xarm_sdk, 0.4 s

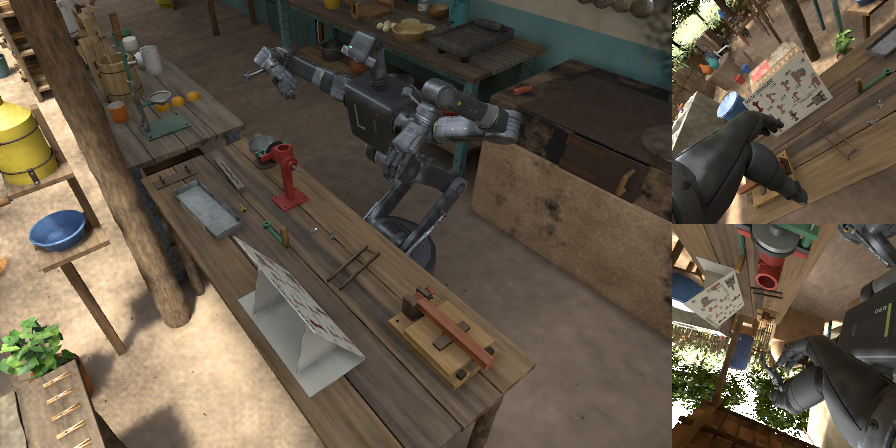R 389 -111 449, 31 87 39, -23 46 -86, 39, tips 15 20 124, 24 74 125, 7 74 126, -10 40 66, -21 39 59. L 351 455 397, 0 0 -100, -100 0 0, 96, tips 15 12 123, 21 -106 124, 4 -106 125, -13 -107 122, -28 -104 102. Base. Camera 1114 1246 1171, -41 -62 -67, -81 59 -5
right.set_servo_cartesian([389.3, -111.3, 448.9, -65.6, 20.2, -10.5])
right.set_gripper_position(342)
right.move_thumb(14.7, 20.0, 124.3)
right.move_index(23.6, 73.5, 125.1)
right.move_middle(6.6, 73.7, 125.7)
right.move_ring(-9.8, 40.0, 65.9)
right.move_little(-21.3, 39.3, 59.4)
left.set_servo_cartesian([351.3, 455.2, 396.9, -180.0, -0.1, -89.9])
left.set_gripper_position(850)
left.move_thumb(15.1, 12.0, 123.1)
left.move_index(21.1, -105.7, 124.2)
left.move_middle(4.0, -106.2, 125.3)
left.move_ring(-12.5, -106.9, 121.5)
left.move_little(-28.1, -104.4, 102.2)
base.move(0.0, 0.0, 0.0)

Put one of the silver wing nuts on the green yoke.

right.set_servo_cartesian([370.3, -127.9, 382.8, -96.4, -22.5, 5.9])
right.move_thumb(14.8, 19.4, 124.3)
right.move_index(23.6, 73.4, 124.9)
right.move_middle(6.6, 74.2, 124.8)
right.move_ring(-9.9, 39.9, 65.9)
right.move_little(-21.1, 39.3, 59.4)
left.set_servo_cartesian([351.5, 455.0, 397.4, -180.0, -0.2, -89.9])
left.move_thumb(15.0, 12.0, 123.1)
base.move(0.0, 0.2, 0.0)
